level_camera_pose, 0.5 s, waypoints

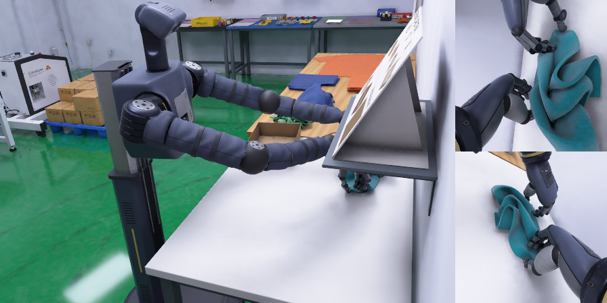R 380 759 1254, 2 100 0, 93 -2 37, 24, tips 16 31 123, 21 69 125, 4 71 125, -12 68 122, -27 71 109. L 502 758 1355, 41 91 4, -22 6 97, 29, tips 14 -25 124, 21 -70 126, 4 -68 126, -13 -69 121, -28 -70 109. Base. Camera 1575, -3 42 91, 100 8 0
R595690564502600500593498537024t500500500i500500500m500500500r500500500l500500500 L626690589541591504478506597029t500500500i500500500m500500500r500500500l500500500 B500500500

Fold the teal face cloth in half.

R595690563502600500593498537012t500506499i500493499m500494500r500494500l500494500 L626690589541591504478505597011t501492500i501511500m500511500r500510500l500510500
